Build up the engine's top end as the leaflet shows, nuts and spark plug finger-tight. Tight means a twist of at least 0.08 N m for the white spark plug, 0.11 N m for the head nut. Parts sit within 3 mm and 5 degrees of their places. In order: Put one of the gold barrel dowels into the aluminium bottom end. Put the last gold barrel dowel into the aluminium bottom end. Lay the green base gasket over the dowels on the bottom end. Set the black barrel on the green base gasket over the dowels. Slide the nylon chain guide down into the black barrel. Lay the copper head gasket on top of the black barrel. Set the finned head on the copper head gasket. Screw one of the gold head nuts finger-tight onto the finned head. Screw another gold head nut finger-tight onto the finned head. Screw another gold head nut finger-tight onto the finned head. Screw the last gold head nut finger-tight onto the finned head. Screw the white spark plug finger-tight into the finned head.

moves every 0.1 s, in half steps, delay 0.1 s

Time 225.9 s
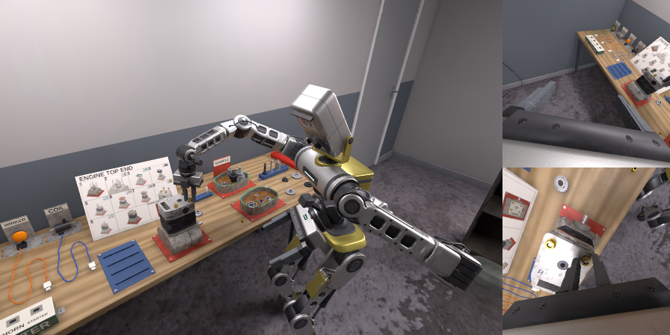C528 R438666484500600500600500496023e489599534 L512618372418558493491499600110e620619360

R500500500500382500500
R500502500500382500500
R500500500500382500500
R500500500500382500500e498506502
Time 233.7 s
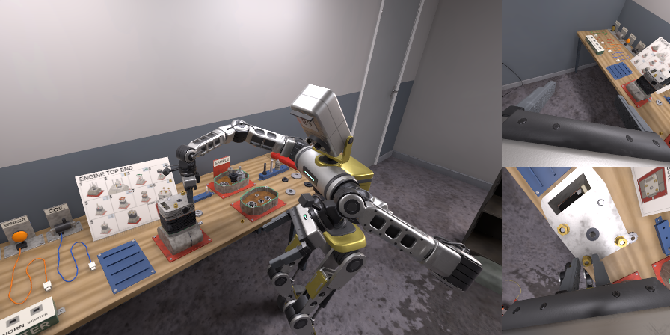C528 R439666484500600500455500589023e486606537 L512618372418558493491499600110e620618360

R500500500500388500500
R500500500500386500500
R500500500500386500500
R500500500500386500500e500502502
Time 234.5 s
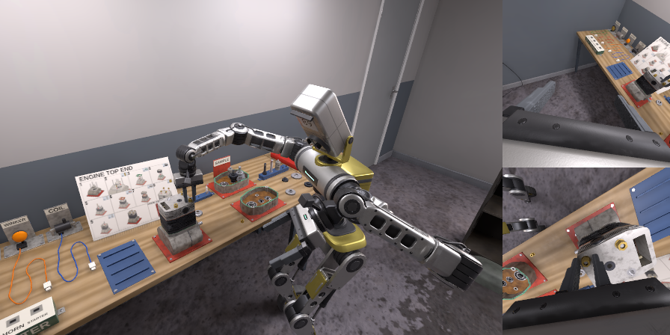C528 R438666484500600500413500451023e485610538 L512618372418558493491499600110e620618360

hold
hold
R500500500500500500477
hold
hold
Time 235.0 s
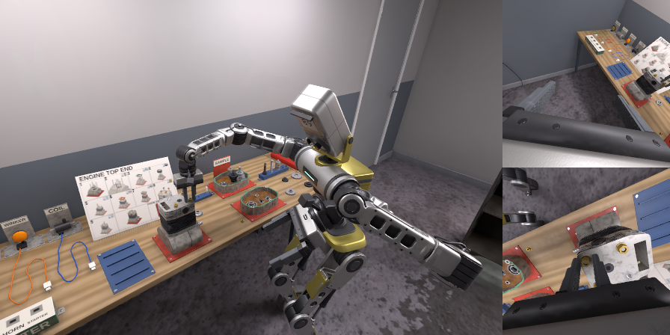C528 R439666484500600500415500447013e485610539 L512618372418558493491499600110e620618360

hold
R500500500500508500500
R500500500500546500500
R500500500500586500500
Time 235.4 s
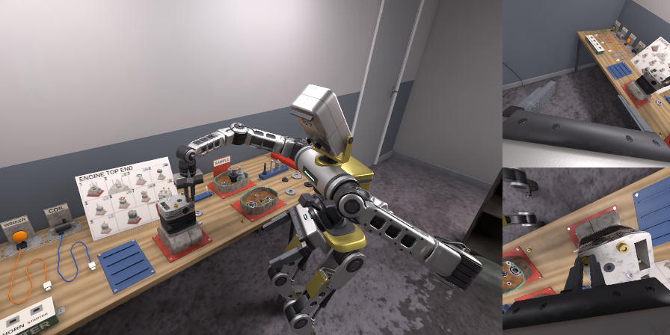C528 R439666484500600500412500453013e485610539 L512618372418558493491499600110e620618360

R500500500500606500500
R500500500500610500500
R500500500500610500500e504486496
R500500500500610500500
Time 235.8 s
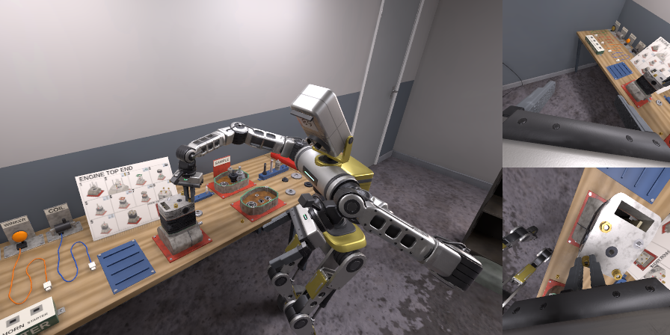C528 R439666484500600500404500527013e486609538 L512618372419558493491499600110e620618360

R500500500500610500500
R500500500500610500500
R500500500500610500500
R500500500500610500500
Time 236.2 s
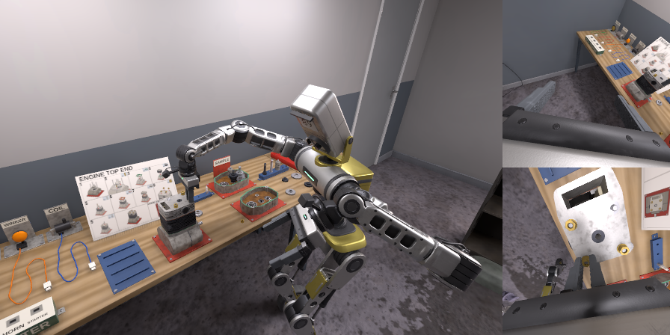C528 R439666484500600500454500589013e486607538 L512618372419558493491499600110e620619360

R500500500500610500500
R500500498500610500500e504484494
R500500498500610500500
R500500498500610500500
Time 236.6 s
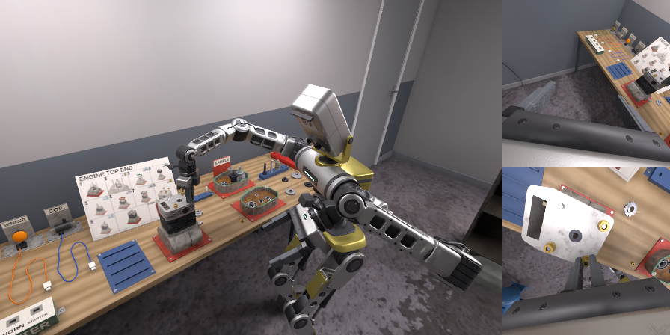C528 R439667484500600500533500595013e487605537 L512618372418557493491499600110e620618360

R500500498500610500500
R500500498500602500500
R500500498500564500500
R500500498500524500500
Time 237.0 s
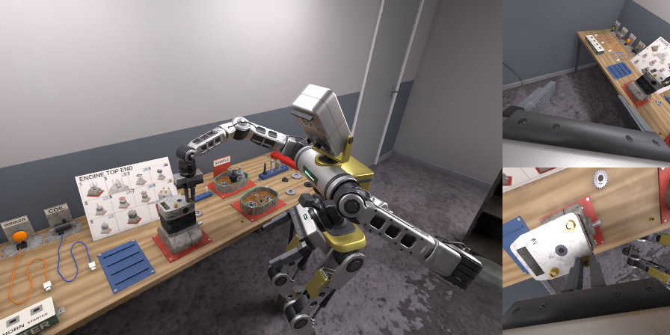C528 R439667484500600500588500547013e487602536 L512618372418558493491500600110e620618360

hold
hold
R500500498500544500500
R500500498500588500500
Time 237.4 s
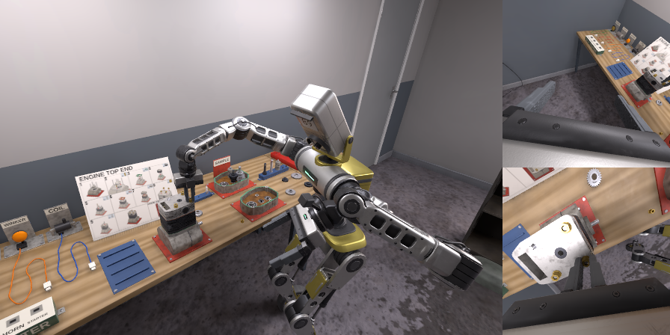C528 R439667484500600500592500539013e488602536 L512618372419558493491500600110e620618360

R500500498500606500500e506484490
R500500498500602500500
R500500500500566500500
R500500502500526500500
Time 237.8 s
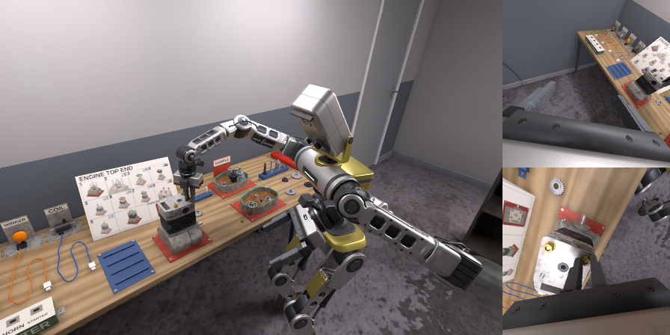C528 R438667484500600500595500470015e489599534 L512618372419558493491499600110e620618360

hold
hold
R500500502500500500515
hold
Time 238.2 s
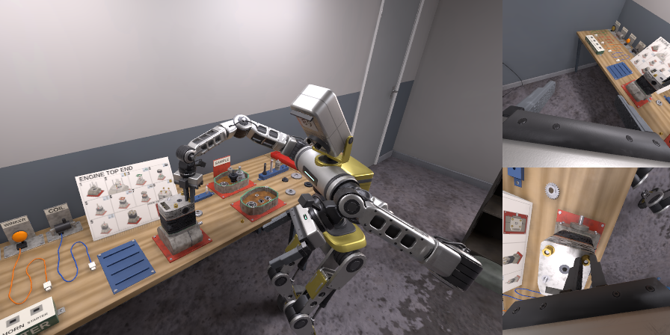C528 R438667484500600500594500465015e489599534 L512618372419558493491499600110e620618360

hold
hold
R500496500
R500478500
R504458502500496500500
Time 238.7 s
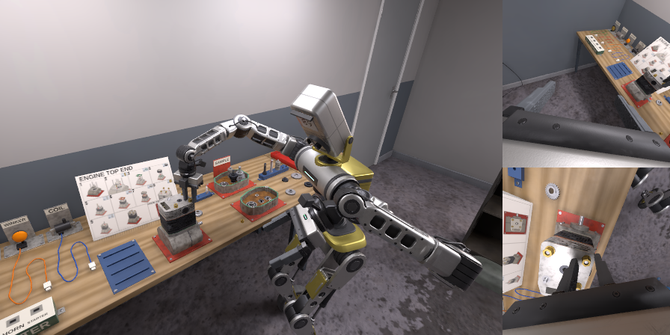C528 R439666484500600500594500465030e489599534 L512618372418558493491499600110e620618360

R518448511500478500500
R535454521500456500500
R557486536500440500500
R570524547500432500500
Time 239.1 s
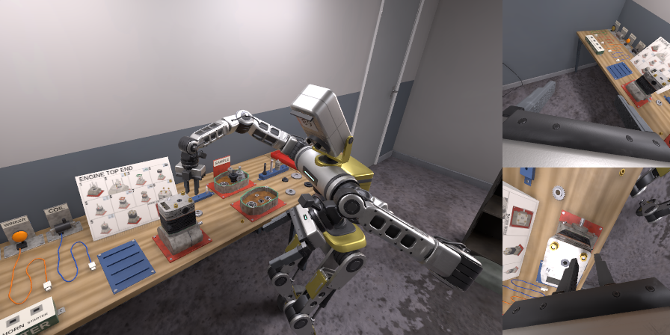C528 R442657486500600500598500481030e491594539 L512618372418558493491499600110e620618360

R574548549500426498500
R572556547502422498500
R570560545502420500500
R568562543500420500500
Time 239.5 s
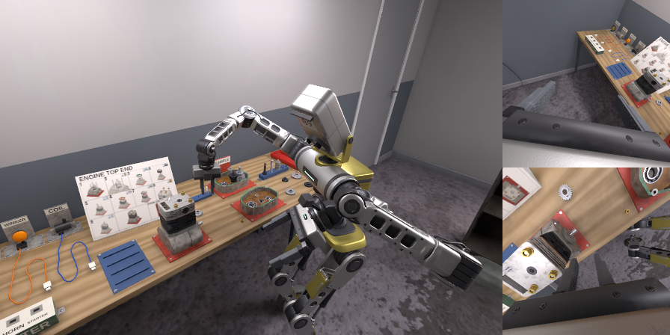C528 R458665496500600500594500534030e494595556 L512618372418558493491499600110e620618360

R566564543500420498500e509542562
R564564543500420498500
R562564541500420500500
R564564541500420500500e514550551
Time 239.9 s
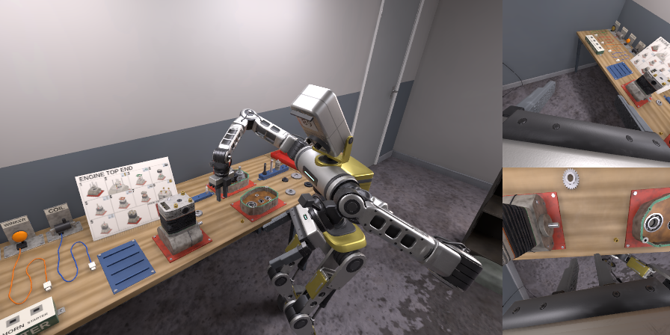C528 R472678505500600500558500581030e497602569 L512618372419558493491499600110e620618360

R564568543502420498500e514554547
R564570543502422500500e518554545
R562570539500426500500e520558541
R559570536500432500500e522558541
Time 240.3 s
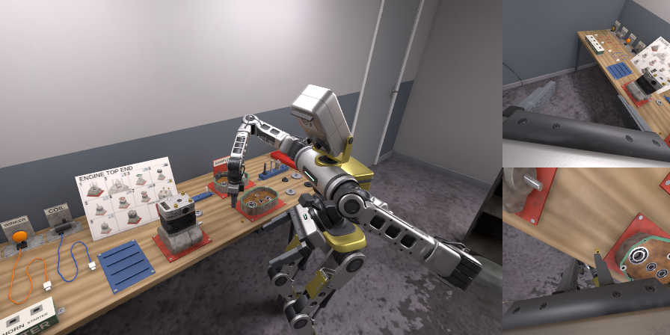C528 R486693514500600500503500600030e501613580 L512618372419558493491499600110e620619360

R545564530500446500500e517550525
R529550519500460500500e509532512
R514528509500478498500e504520504
hold
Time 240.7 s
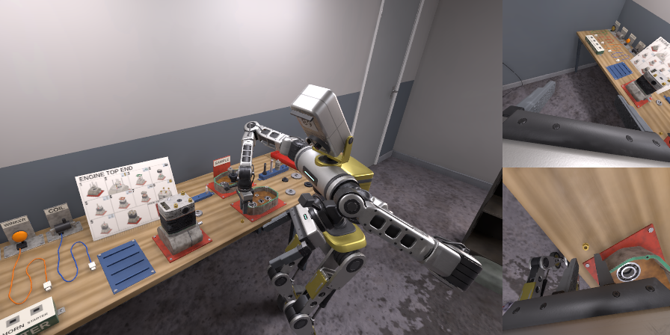C528 R496706520500600500462500593030e504623586 L512618372419558493491499600110e620619360

R500500500500500500500
hold
R500500500
hold
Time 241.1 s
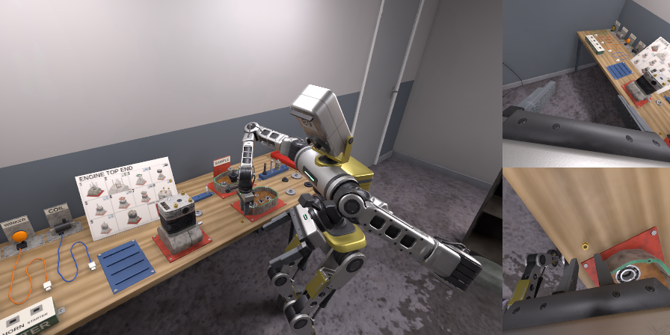C528 R497707520500600500459500591030e505625586 L512618372419558493491499600110e620619360

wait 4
R496518498500516500500
R492536496500530500500
R490544496500536500500
R490542496500534500500
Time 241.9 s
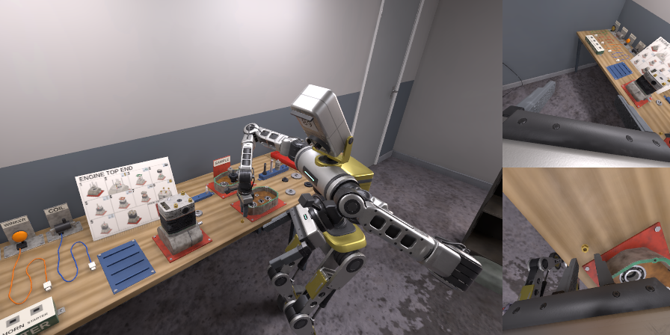C528 R496711519500600500469500595030e503626585 L512618372418558493491499600110e620619360

R494542498500522500500
R498538498
R500524500
hold
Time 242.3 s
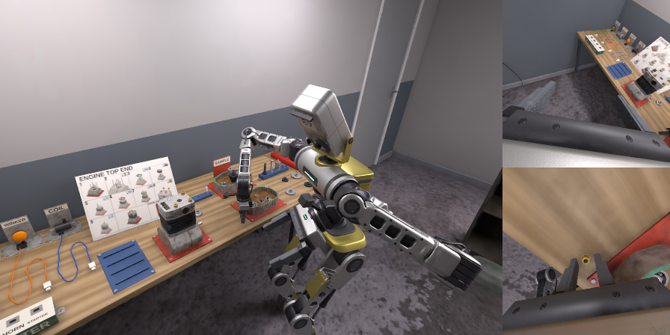C528 R495720519500600500486500599030e501630582 L512618372419558493491499600110e620619360

hold
hold
hold
R500500500500500500470
hold
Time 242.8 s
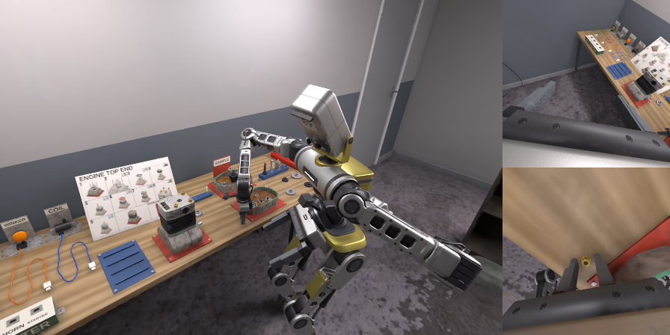C528 R495721519500600500485500599030e501631581 L512618372418558493491499600110e620619360

hold
hold
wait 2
R500486500
R498470500500494500500e504482506
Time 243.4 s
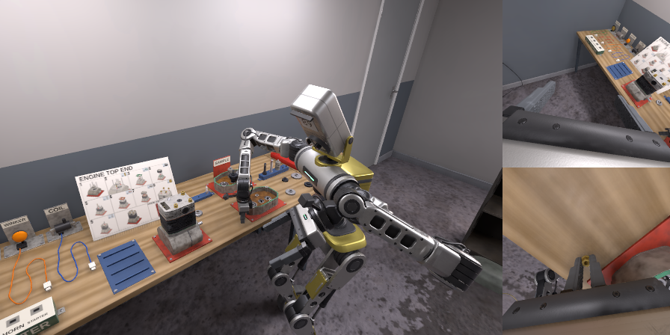C528 R495721519500600500485500599013e501631581 L512618372418558493491499600110e620619360

R486454497500470500500e502472504
R472444493500442500500e502466502
R460440490500426500500e500466500
R454440490500420500500
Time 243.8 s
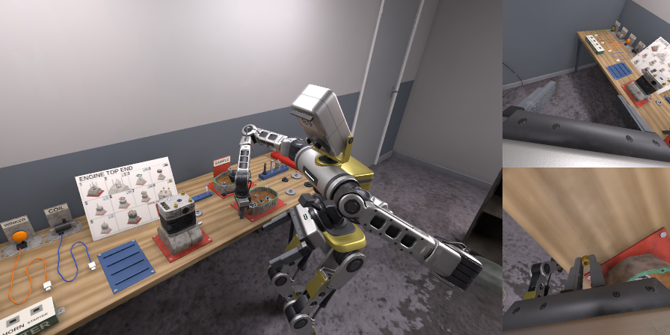C528 R492712518500600500464500593013e501626582 L512618372418557493491499600110e620618360

R454442490500416500500
R456446490500414500500
R456448492500414500500
R458448492502416500500e494476490
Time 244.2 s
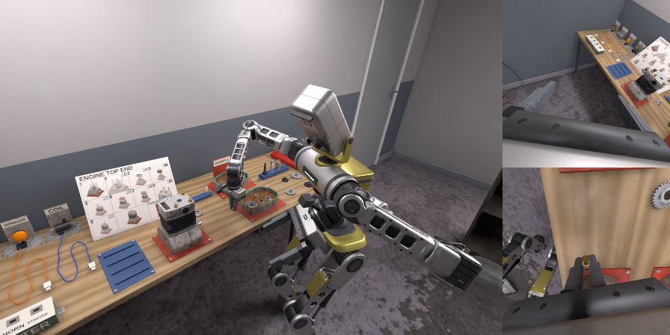C528 R482700516500600500417500556013e501620582 L512618372419558493491499600110e620619360

R458450490500416500500e493476486
R458450490500416500500e493480486
R458452492500416500500e493480484
R458452492500416500500
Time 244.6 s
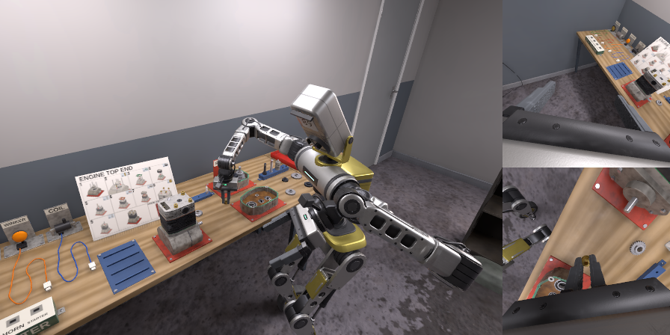C528 R473689515500600500400500497013e500616579 L512618372418557493491499600110e620618360

R458452492500414500500
R460452490500414500500
R460454490500416502500
R458452492500416502500
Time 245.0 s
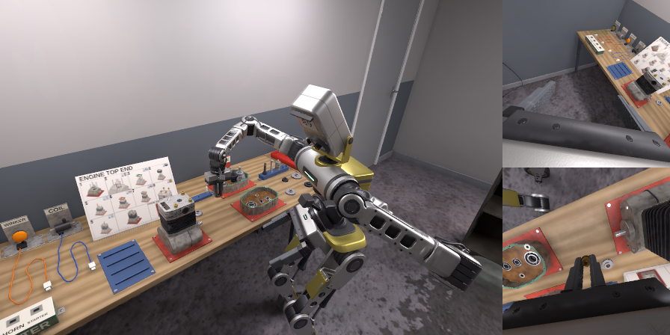C528 R464678513500600500421500439013e498612576 L512618372419558493491499600110e620619360

R456452492500416500500
R456450490500416500500e487482471
R454450490502416500500e487480467
R454446490502414500500e487482465
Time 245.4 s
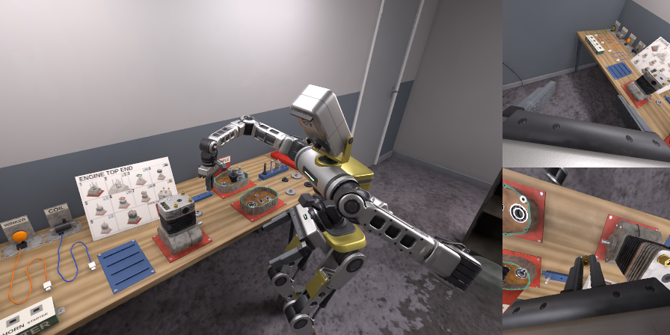C528 R455668511500600500470500404013e495610571 L512618372418558493491499600110e620618360

R452444490500414500500e486484461
R450444490500418500500
R456454492500430502500
R468466493500446502500
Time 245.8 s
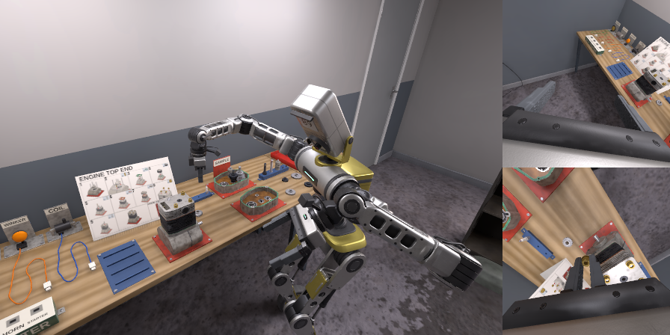C528 R444656510500600500531500405013e492606563 L512618372418558493491499600110e620619360

R482480495500468500500
hold
hold
hold
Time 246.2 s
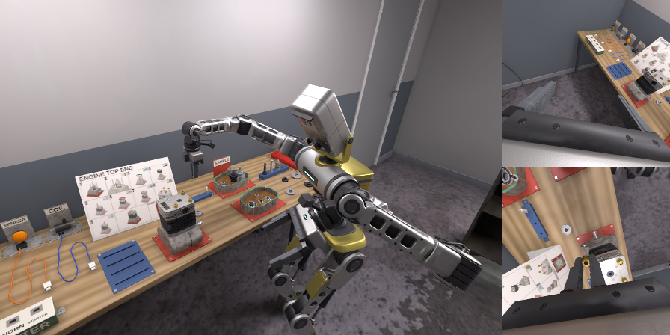C528 R440651508500600500555500416013e491605558 L512618372418558493491499600110e620619360

B505500505
B517500517
B530501530
L496504496 B537501537
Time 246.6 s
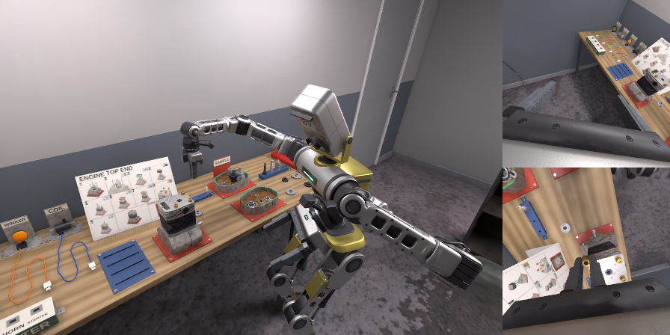C528 R437651505500600500556500417013e487605556 L512618370418557491489500599110e620618360

R498502496 B533501533
B519500519
R504498504 L502496504
hold
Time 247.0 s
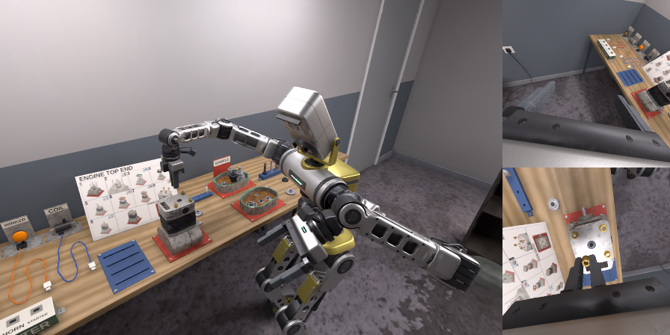C528 R423651486501600501564500423013e468605542 L510619358420558484480499598110e619618359

hold
hold
hold
hold
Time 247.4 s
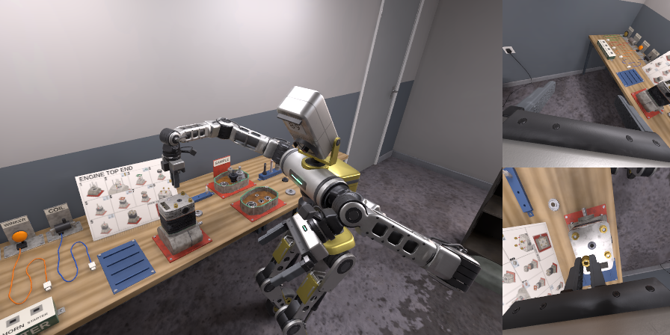C528 R424651487500600500563500423013e469605543 L510618359420558484481499598110e619619359

hold
hold
R482518495500506500500
R462538492500514500500
R456544492500516500500
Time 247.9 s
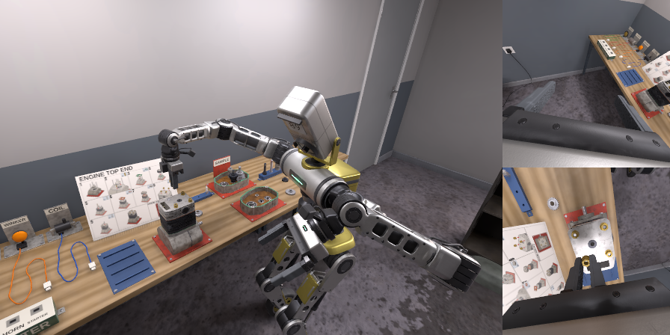C528 R421654487500600500561500421013e469606542 L510618359420557484481499598110e618619359

R464538492500514500500
R480522495
hold
R498500500
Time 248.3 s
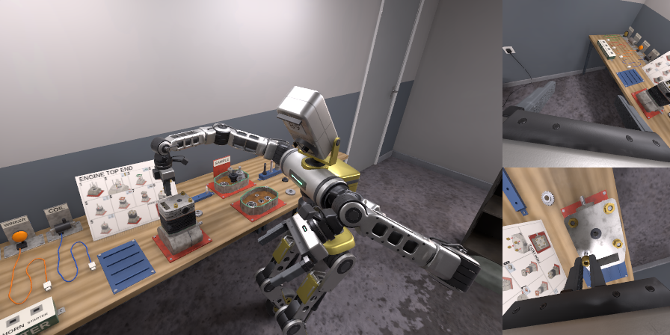C528 R415660486501600500554500416013e466610536 L510618359420558484481499598110e618619359

hold
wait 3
R502498500
hold
hold
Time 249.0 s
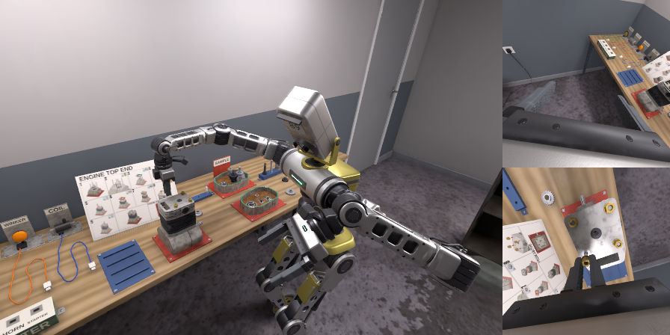C528 R415660486500600500555500416013e466610536 L510618359420558484481499598110e618619359

hold
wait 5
R502512500
R502524500
R502528500500502502500
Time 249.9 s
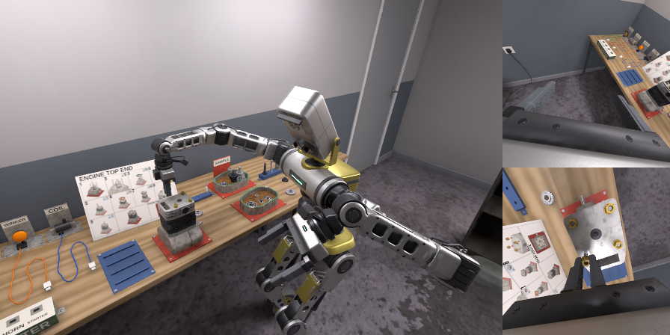C528 R415662486501600500555500416013e466610536 L510618359420558484481499598110e618619359

R500522500
R500512500500500500500
hold
hold
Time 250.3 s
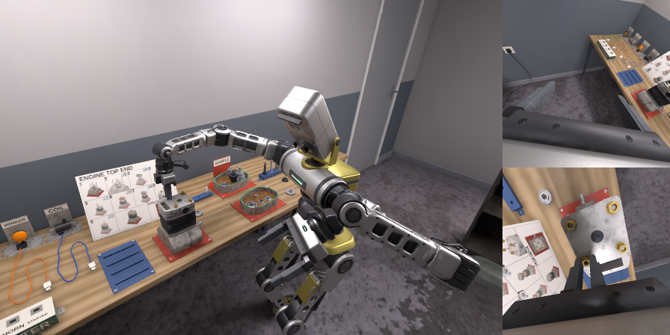C528 R415665486500600500554500416013e466612537 L510618359420558484481499598110e618619359

R500500500500546500500
R500500498500592500500
R500500498500612500500
R500500498500612500500e502488496
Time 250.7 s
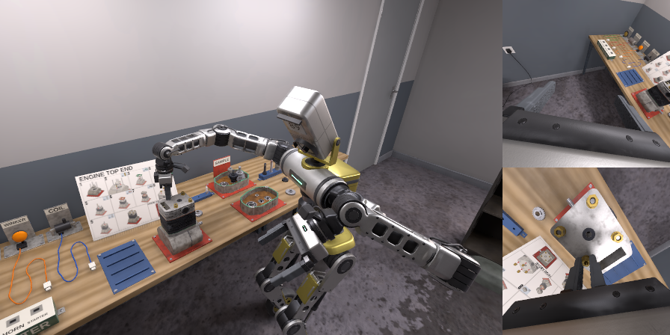C528 R415665486500600500514500401013e466612537 L510618359420558484481499598110e618619359

R500500498500614500500
R500500498498614500500
R500500498498614500500
R500500498500612500500
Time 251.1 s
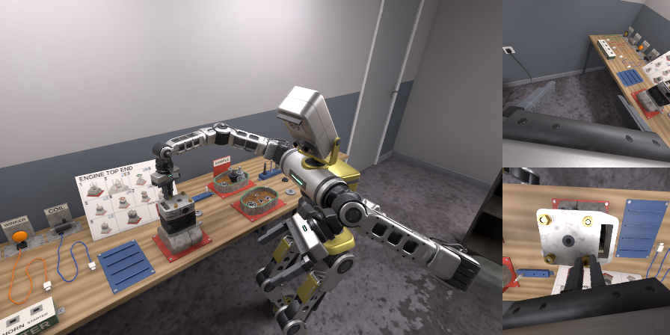C528 R415665486500600500436500423013e466610537 L510618360420558484481500598110e618619359

R500500496500612500500
R500500496498614500500e502488496
R500500496498614500500
R498500498500614500500
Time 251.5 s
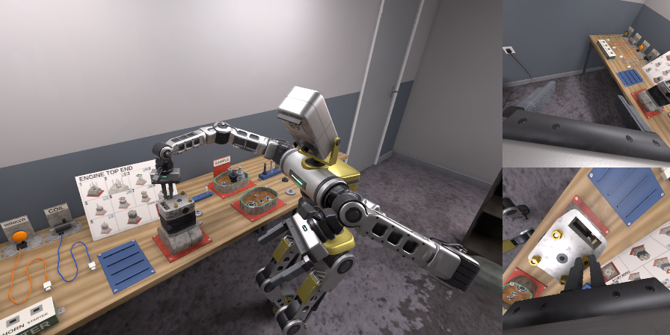C528 R415665486500600500400500497013e467609536 L510618360420558484481500598110e618619359

R498500498500612500500
R498500498500612502500
R498500498500614502500
R498500498500614500500
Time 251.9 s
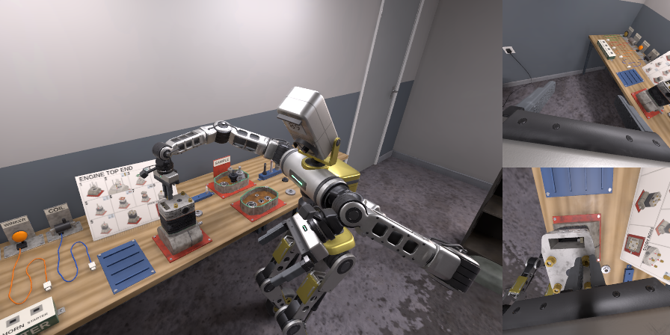C528 R415665486500600500430500572013e467607536 L510618359420558484481499598110e618619359

R498500498500614500500e502488494
R498500498500614502500
R498500498500614502500
R498500498500614500500
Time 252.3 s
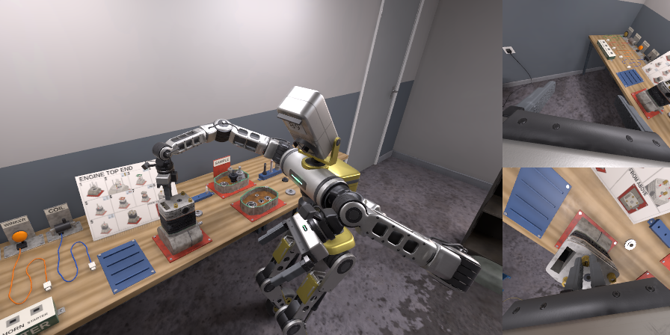C528 R415665486500600500507500600013e468605535 L510618359420557484481499598110e619618359

R498500498500612500500
R498500500500612502500e504486496
R498500500500614502500
R498500500500614500500e502498500
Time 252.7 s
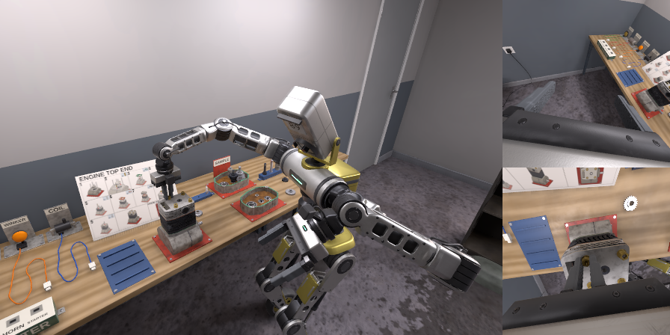C528 R415666486500600500578500562013e468603534 L510618359420558484481500598110e619619359

R500500500500614500500
R500500500500614500500
R500500500500614500500
R500500500500606500500
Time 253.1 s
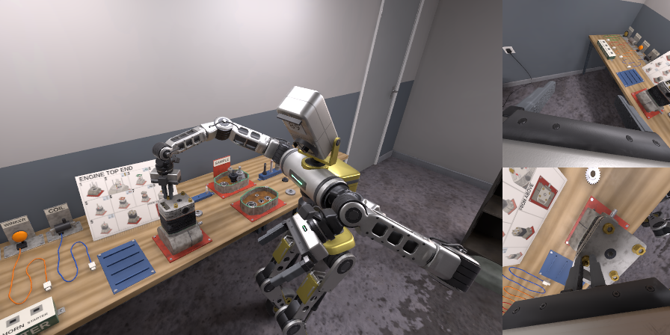C528 R415666486500600500599500483013e468602534 L510618359420558484481499598110e618619359

R500500500500566500500
R500500500500524500500
hold
hold
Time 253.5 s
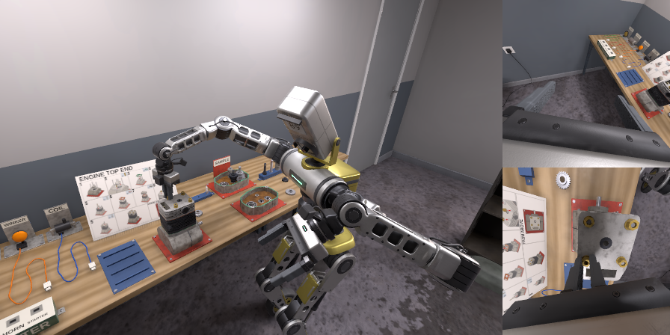C528 R415666486500600500584500446013e469601533 L510618359420558484481499598110e618619359

R500500500500500500510
hold
hold
hold
R500500500500492500500
